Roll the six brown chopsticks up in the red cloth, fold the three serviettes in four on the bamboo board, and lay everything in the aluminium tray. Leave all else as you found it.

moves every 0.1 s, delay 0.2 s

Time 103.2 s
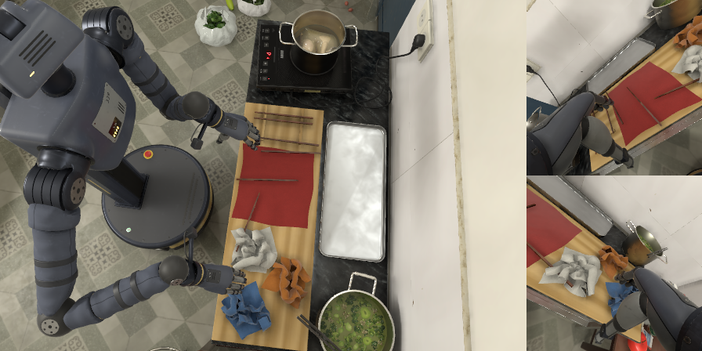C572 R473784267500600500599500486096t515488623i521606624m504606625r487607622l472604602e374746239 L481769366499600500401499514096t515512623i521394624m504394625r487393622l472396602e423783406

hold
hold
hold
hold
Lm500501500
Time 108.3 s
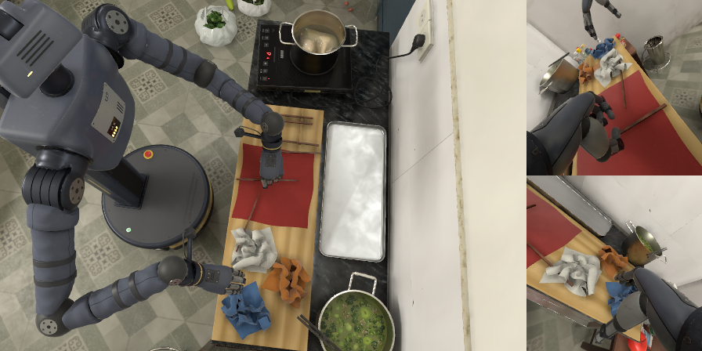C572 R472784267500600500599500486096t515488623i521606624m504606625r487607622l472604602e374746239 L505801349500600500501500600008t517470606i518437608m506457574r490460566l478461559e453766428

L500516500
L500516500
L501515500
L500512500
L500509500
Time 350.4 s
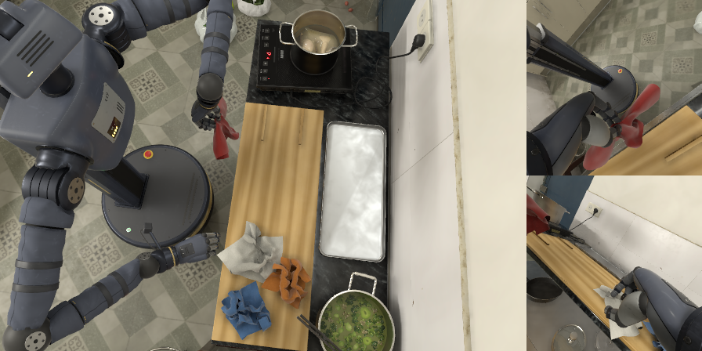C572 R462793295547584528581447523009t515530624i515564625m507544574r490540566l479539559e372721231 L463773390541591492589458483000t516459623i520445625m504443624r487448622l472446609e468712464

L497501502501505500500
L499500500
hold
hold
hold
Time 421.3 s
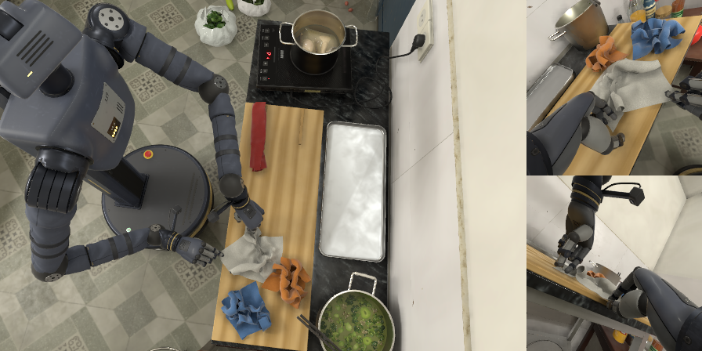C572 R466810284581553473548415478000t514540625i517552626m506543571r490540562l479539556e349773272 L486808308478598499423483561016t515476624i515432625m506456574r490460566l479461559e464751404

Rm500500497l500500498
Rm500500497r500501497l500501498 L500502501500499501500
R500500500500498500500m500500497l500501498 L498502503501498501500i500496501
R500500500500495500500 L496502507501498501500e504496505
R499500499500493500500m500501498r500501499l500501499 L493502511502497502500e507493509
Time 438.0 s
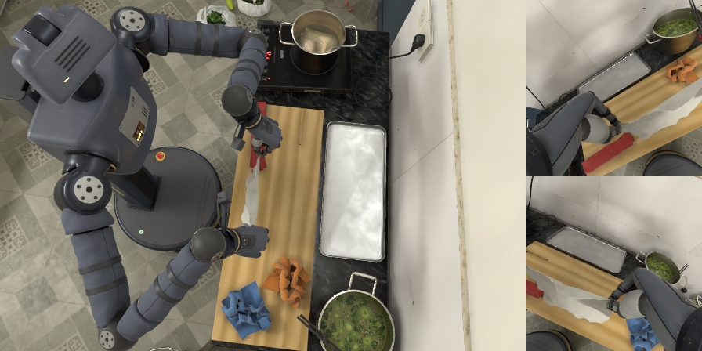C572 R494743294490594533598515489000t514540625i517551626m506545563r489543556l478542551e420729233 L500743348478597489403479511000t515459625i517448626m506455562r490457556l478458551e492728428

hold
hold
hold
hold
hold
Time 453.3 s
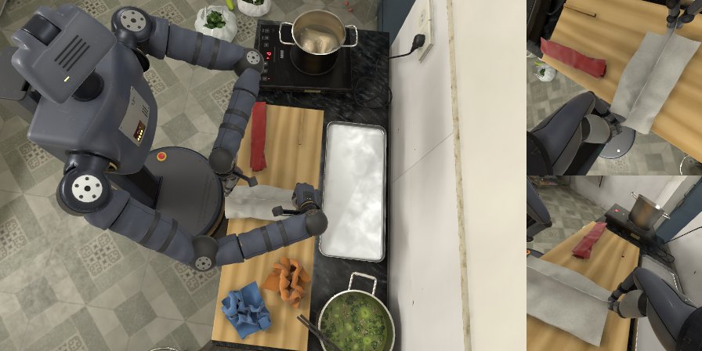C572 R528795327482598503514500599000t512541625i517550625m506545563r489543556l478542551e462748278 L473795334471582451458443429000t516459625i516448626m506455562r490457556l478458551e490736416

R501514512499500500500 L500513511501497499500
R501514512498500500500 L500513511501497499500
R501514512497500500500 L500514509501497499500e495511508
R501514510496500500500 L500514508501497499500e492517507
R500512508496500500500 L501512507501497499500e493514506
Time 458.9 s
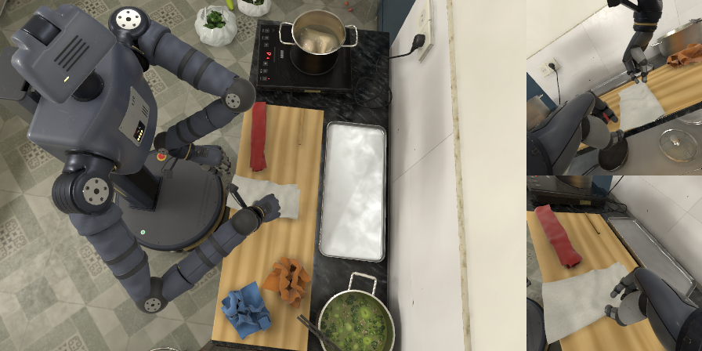C572 R500796322481597515587509549006t515531624i515562625m506543574r490540566l478539559e427758251 L468799351542588478410544501006t515469625i515438626m506456575r490460566l479461560e484721381

hold
hold
hold
hold
hold
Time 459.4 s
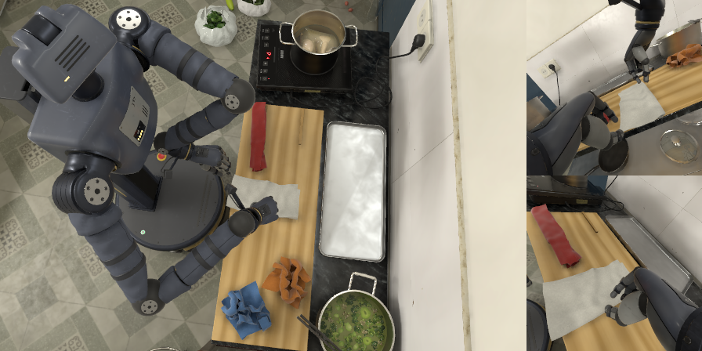C572 R499796321481597516588510547006t515531624i515562625m506543574r490540566l478539559e426758251 L468799351543588478410544501006t515469625i515438626m506456575r490460566l479461560e484721380

hold
R495499495501501498500t500495500i500505500 Lt500504500i500495500
R490499490502502497500t500493500i500507500 Lt500507500i500493500
R483499484504502495500
R480498480505502493500
R478498478505503492500 L502500500501502502500
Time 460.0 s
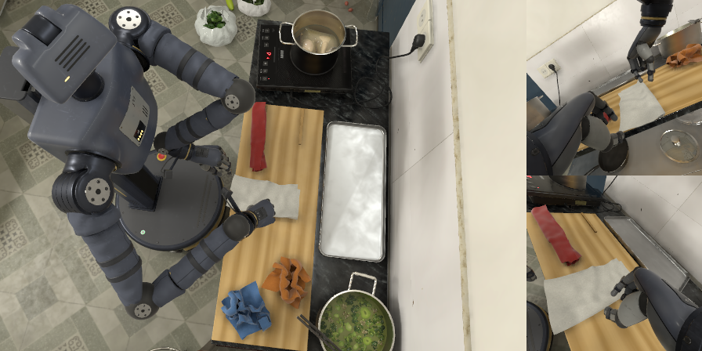C572 R496796318484597518589506546014t515527624i516567625m506543574r490540566l478539559e423757248 L468799351543588478410544501013t515473625i515433625m506456575r490460566l479461560e484721380

R478499478505503492500 L504500499502503504500e508493512
R478499478506503492500 L507499499503504507500e513490522
R478499479506503492500 L509499499504506509500e515487528
R479500483505503492500 L509499499505507510500e515487532
R481501487505503491500 L509499498505507510500e513490534
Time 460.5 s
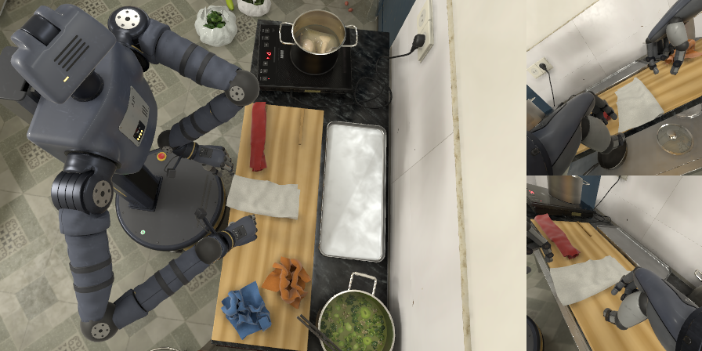C572 R486795308499596527591490541016t515525624i515569625m506543574r490540566l478539559e401746237 L470799351536591479408538506017t515476625i515431626m506456575r490460566l479461560e487718385

R483503493505503490500 L509499498504506510500e511489532
R484504499504502490500 L509500499504506510500e509491532
R484505504504501490500 L509501499504507510500e508493534
R485506505504501490500 L508502499504506510500e506498533
R485506505504501490500 L507503499504506510500e504501531
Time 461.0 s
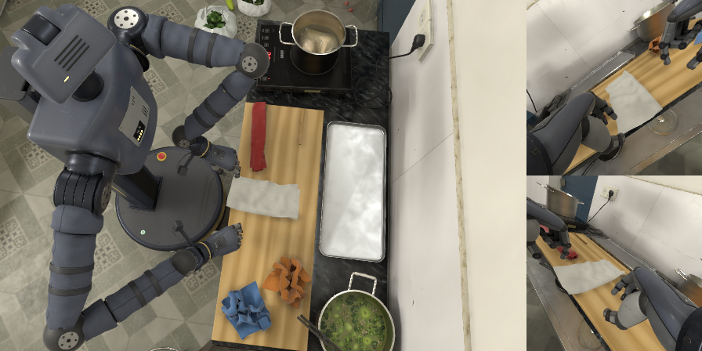C572 R476796303519591536588468535016t515525624i515569625m506543574r490540566l478539559e387733231 L474799350514598485404517521017t515476625i515431626m506456575r490460566l479461560e494712402

R485506504504501490500 L507505500504506510500e502503528
R485506504503502489500 L507506500504506510500e501504526
R485507504503502489500 L506507500504505511500e500506523
R485507505504501490500 L505508500503505510500e499509521
R485506505504501490500 L506510500503504508500
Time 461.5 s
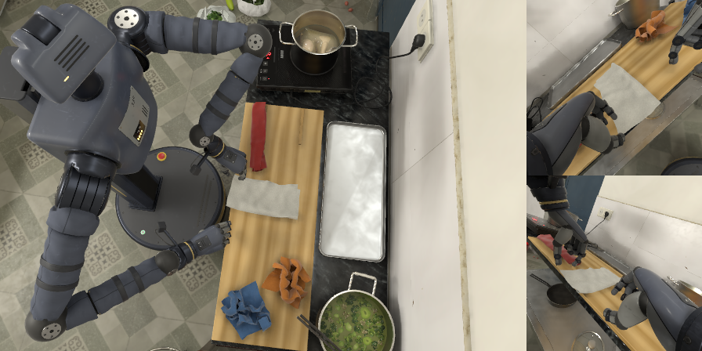C572 R469798305537583542581449529016t515525624i515569625m506543574r490540566l478539559e372739237 L477802350494600493406497533017t515476625i515431626m506456575r490460566l479461560e496712418

R485506505504501490500 L504513500502503505500
R486507504504501490500 L501513500
R489505503503501491500 L498509501
R492504503502501494500e489508511 L496503501
R496503504501501496500e493508508 L493502501
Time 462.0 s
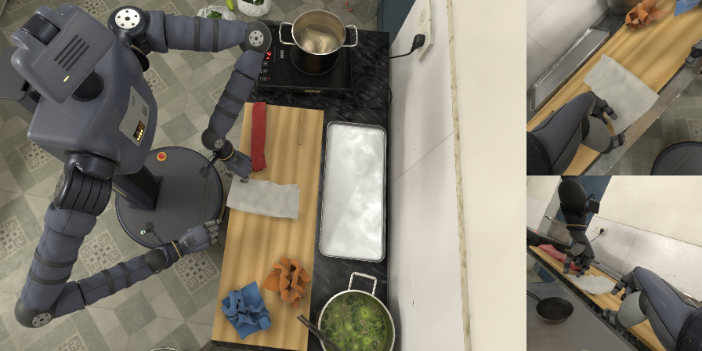C572 R461801308553571546570433524016t515525624i515569625m506543574r490540566l478539559e361744245 L479808350484599497408486537016t515476625i515432625m506456575r490460566l479461560e495716424

R500503504501501498500e498507505 L492502501i499499500
R502504505501500498500e500508506 L491502501500500501500
R501505506501500497500e499510508 L491502501e499509502
R501506507501501497500e499511508 L492502501i500499500e498513504
R501506508501501498500e499510508 L494502501e498512504
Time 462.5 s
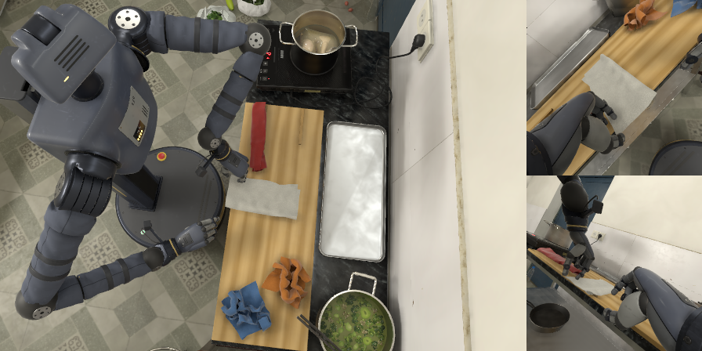C572 R460803310558567547566428521016t515525624i515569625m506543574r490540566l478539559e358748249 L476808350484599497408486537017t515476625i515431625m506456575r490460566l479461560e495718423

R501505507501501497500 L496502502499500498500
R501505507500501497500 L497501502498500494500
R501506508500500497500 L496500502496500491500
R501505507501500497500 L496499502494500488500
R501505507501501497500 L496498502493500486500i500501500
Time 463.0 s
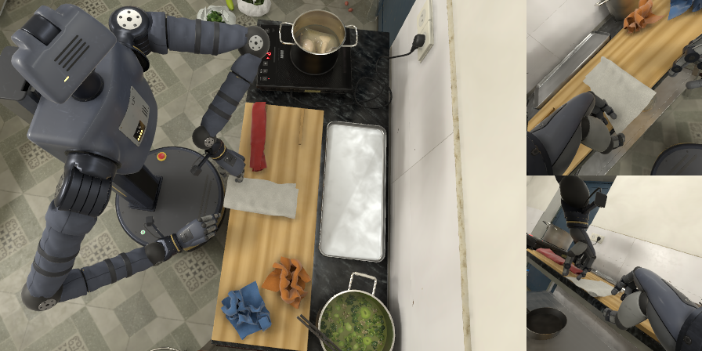C572 R461806314562563547562424519016t515525624i515569625m506543574r490540566l478539559e357754254 L474808350490599494408493538018t515476625i515430625m506456575r490460566l479461560e494723425

R501506508501501497500 L497498502493500486500
R501506507501501497500 L497500502492501486500
R502505507 L497503501492501486500e491527507
R502504507500501498500 L496505501492502487500e487532512
R503504508500501497500 L497505502492502487500e486531513
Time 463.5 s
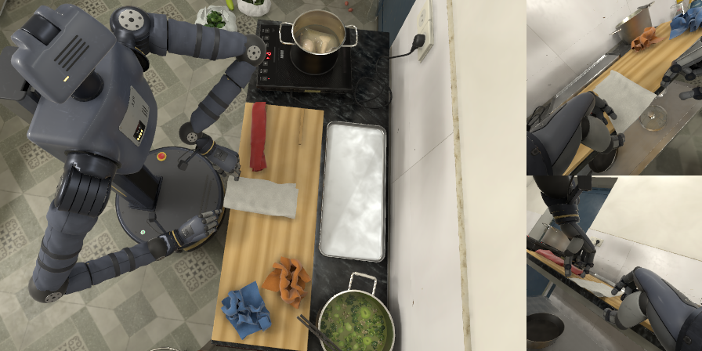C572 R462809318566558547558420517016t515525624i515569625m506543574r490540566l478539559e358759259 L473807351515597481410521538017t515476625i515431625m506456574r490460566l479461560e492731425

R503504508500501497500 L497505502492502486500e485529513
R504504507501501498500 L497505502492502486500e484528513
R504503506501501498500 L497505502492502487500e483525512
R504503506 L497506502492502487500e483524512
R505502506500501499500 L497506501492502487500e482523512
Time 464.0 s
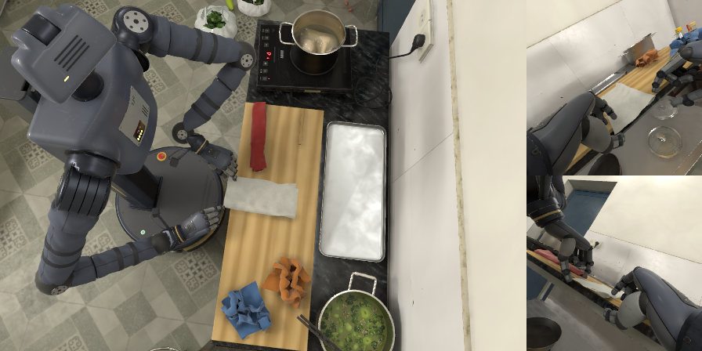C572 R464811322570555546555418515016t515525624i515569625m506543574r490540566l478539559e358764263 L472809351537587467420548536017t515476625i515431625m506456574r490460566l479461560e484747431

R505502506500501499500 L497506501491502487500e481522511
R506501506500501499500 L497505501491502486500e481520510
R507501506500502499500 L498505501492503486500e482518509
R507501506500502499500 L500505501492503487500e484515510
R506501506500501499500 L502504501492504488500e485512509
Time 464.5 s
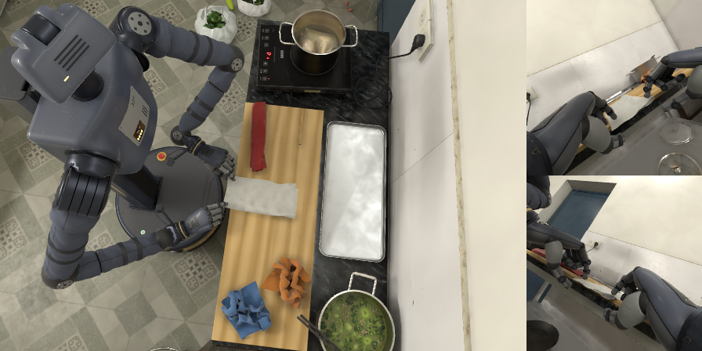C572 R467812325572553545553416514016t515525624i515569625m506543574r490540566l478539559e360767267 L471812351555569453436571530017t515476625i515431625m506456574r490460566l479461560e475759437

R505501505500501499500 L503503500493504490500e489509506
R504501503 L503502500495503493500
R502500501 L502501500
hold
hold
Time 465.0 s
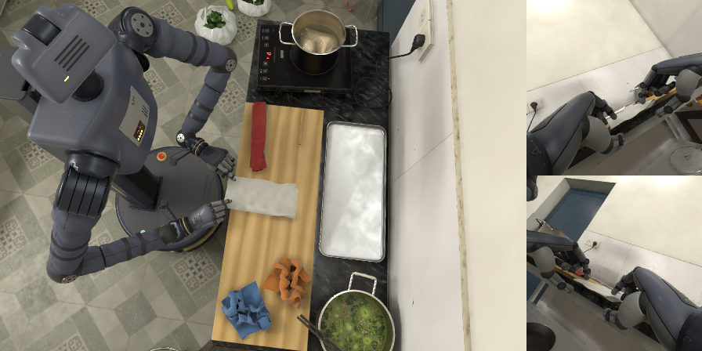C572 R470812328574552543552416513016t515525624i515569625m506543574r490540566l478539559e361771271 L473813351563552442452585524017t515476625i515431625m506456574r490460566l479461560e468765441

hold
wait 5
R503500499 L503500498e496502504
R507500499 L506499497e495503506
R508499498 L507499497e496502505
R507499498 L506498496e497501503
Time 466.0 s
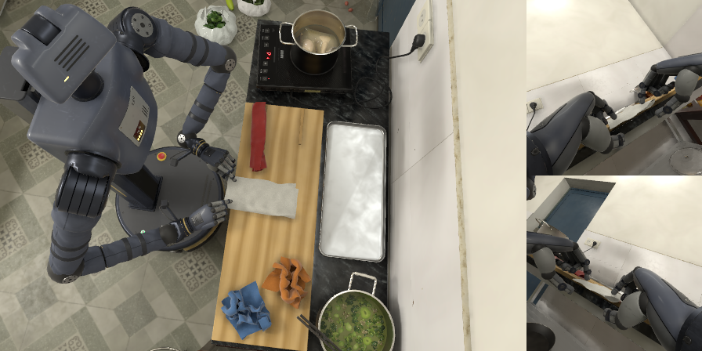C572 R470812327574552543552416513016t515525624i515569625m506543574r490540566l478539559e361771271 L473813351563552442452584524017t515476625i515431625m506456574r490460566l479461560e468766441

R505500499 L504499497
R502500500
R500500500
hold
Rt500505500i500496500 Lt500495500i500504500
R499499500i500495500 L499499500
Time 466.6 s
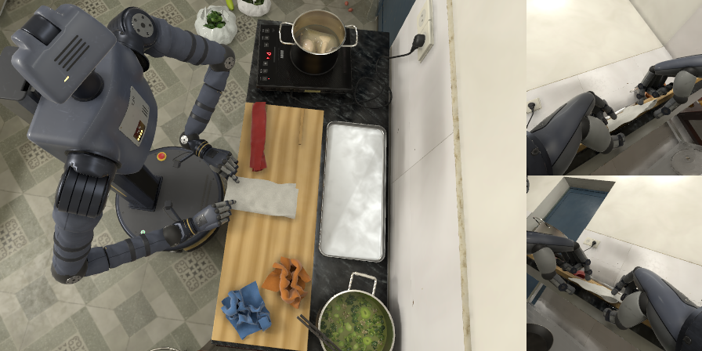C572 R473812327574552543552416513016t515525624i515569625m506543574r490540566l478539559e363772271 L476812349563552442452584524017t515476625i515431625m506456574r490460566l479461560e466766443

Rt500505500 L499499501t500495500i500505500e495503505
R499498499t500504500i500495500 L499498501t500495500i500505500e492504508
R498497499t500504500i500495500 L499498501t500496500i500505500e493503507
R498497499i500495500 L499497501t500495500i501505500
R499497499t499504500i500495500 L498497501t500495500i501505500
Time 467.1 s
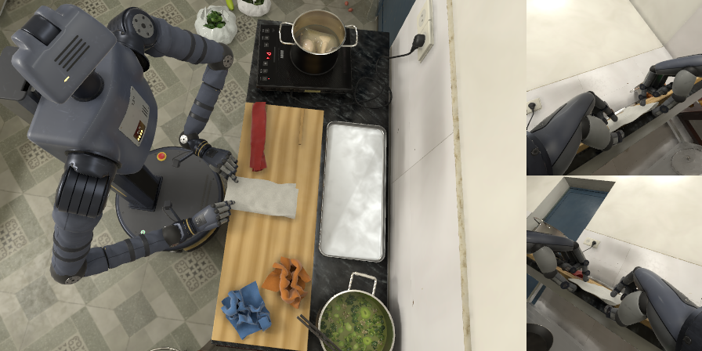C572 R473811327574552543552416513007t515531624i516563626m506543574r490540566l478539559e363772271 L476812349563552442452584524008t515469625i515437625m506456574r490460566l479461560e465767445

R499497499t500504500i501495500 L498497501t500495500i501505500
R498498499t500504500i501494500 L499497501t500495500i500505500
R498498500t500504500i501494500 L499498501t500495500i500505500
R499498500t500504500i501494499 Lt500495500i500505500
Rt500504500i501494499 L499499500t500495500i501506499
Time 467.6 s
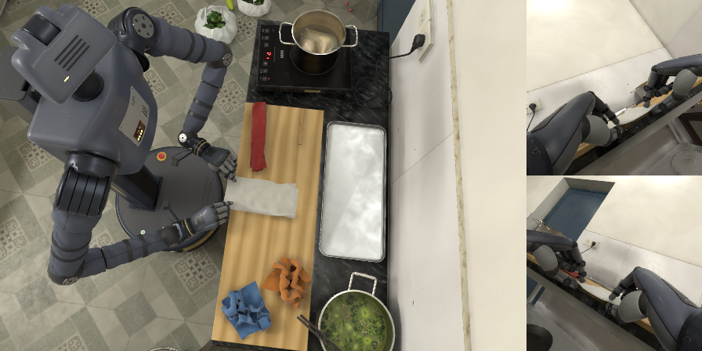C572 R472810326574552543552416513000t515536624i516555626m506543574r490540566l478539559e362770270 L475810350563552442452584524000t515462625i516444626m506456574r490460566l479461560e464767446

Rt500506500i501493498 Lt500493499i501507498
Rt500507499 L500500500t500492499i501508498
Rt500508499i500498499 Lt500495498i501505499
Rt500508498i500493498 Lt501491497i502510497m500500498r500500498l500500498
Rt501511496i502488496m500500497r500500497l501500498 Lt501487495i502514495m500500497r500500497l501500497
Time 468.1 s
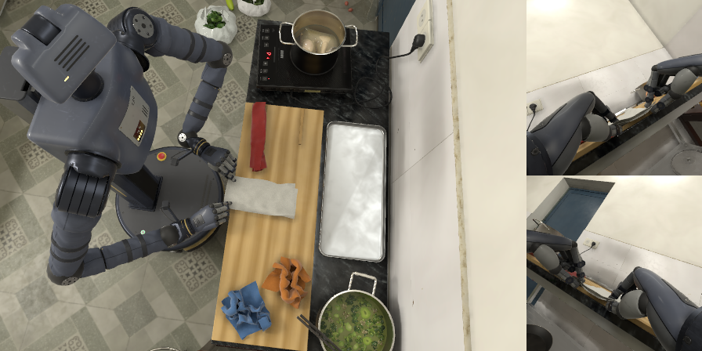C572 R472810326574552543552416513000t515538626i517553626m506543574r490540566l478539559e362770270 L474810350563552442452584524000t515460626i516445627m506456574r490460566l479461560e464767446

Rt501511496 Lm500500497
Ri502487496m500500497r500500497l501501497 Lm500500497r500500497l501499497
Rm500500497r500500497 Lm500500497r500500497
Rm500500497l501500498 Lm500500497l500500498
Rm500500497r500500497l500500498 Lm500500497r500500497l500500498
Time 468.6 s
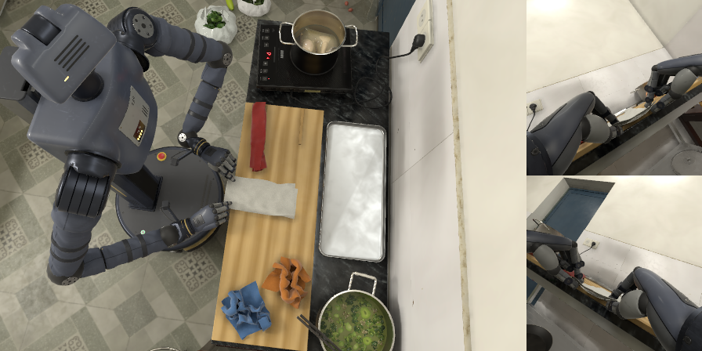C572 R472810326574552543552416513000t515538626i517553626m506543571r490540563l479540557e362770270 L474810350563552442452584524000t515463626i516448626m506456570r490460562l479460556e464767446

Rm500500497l500500498 Lm500500497l500500498
Rm500500497r500501497l500500498 Lm500500497r500499497l500499498
Rm500500497r500501497l500501498 Lm500500497l500499498
Rm500500497l500501498 Lm500500497r500499498l500499498
R500499500m500501498r500501498l500501498 L501499500m500499498r500499498
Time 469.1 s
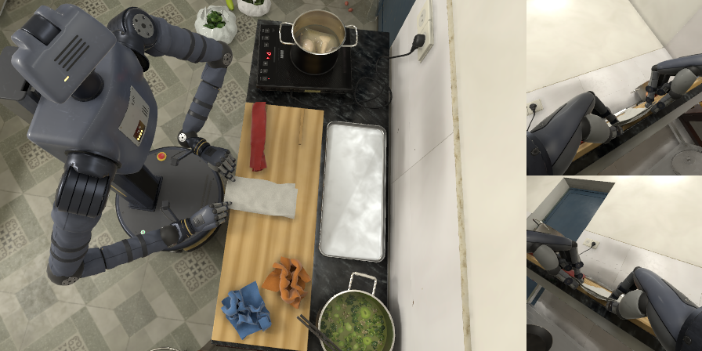C572 R472810326574552543552416513000t515538626i516553626m506543566r490540559l479540554e362770270 L474810350563552442452584524000t515463626i516448626m506456566r490460558l479459553e464767446

R502496500499500503500m500501498 L503496500501500502500m500499498l500499499
R505492499499500506500m500501499r500501499l500501499 L505492499502500505500r500499499
R508487499498501509500m500501499r500502499 L507487499503500508500r500498499
R510483499498501511500 L510483498504499510500t501485496i502510497
R512481499498500512500t501513496i502491497m500500501r499501500 L512482498504499510500m500500501r500499501l501501501
